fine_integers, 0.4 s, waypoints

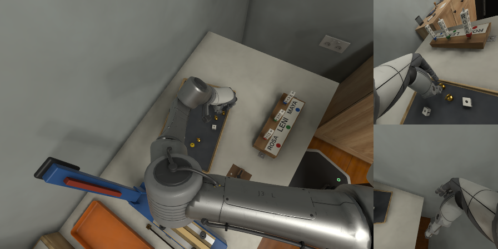R 623 -40 461, 0 0 -100, 100 0 0, 104, tips 9 -10 133, 25 112 135, 7 113 135, -11 113 131. L 547 187 45, 0 -1 -100, 30 95 -1, 7, tips 16 -33 135, 17 -66 136, 7 -47 80, -11 -43 71. Camera 331 442 778, 34 -12 -93, -63 -77 -13
62302,-4024,46127,22212,22211,-42,10370,876,-997,13307,2490,11227,13491,653,11270,13534,-1139,11310,13134,54669,18682,4472,4750,31054,-87,700,1567,-3333,13467,1656,-6620,13586,682,-4686,7998,-1064,-4339,7145

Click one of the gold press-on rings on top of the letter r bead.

62353,-4010,46103,22214,22214,-26,10370,877,-994,13308,2491,11222,13493,655,11266,13535,-1140,11305,13136,54663,18679,3474,4888,31019,-74,35,1690,-4077,13470,1824,-5715,13590,686,-4698,8074,-1061,-4324,7204
